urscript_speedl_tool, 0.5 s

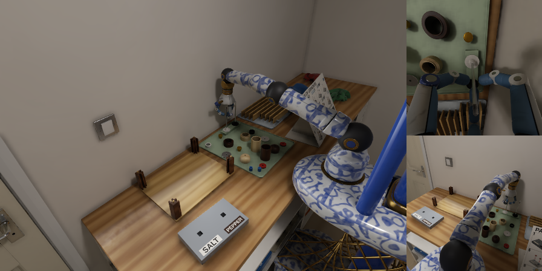R 95 691 1211, -4 100 4, -30 -5 95, 19, tips 0 -18 133, 15 9 132, -15 9 132. Base. Camera 812, -3 56 83, 100 6 0

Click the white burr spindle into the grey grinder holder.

speedl(in_tool([-0.001, -0.002, 0.040, 0.02, -0.02, 0.00]), a=5)
rq_move(220)
set_thumb([0.000, 0.000, 0.000])
set_index([0.000, 0.000, 0.000])
set_middle([0.000, 0.000, 0.000])
set_base([0.000, 0.000, 0.000])
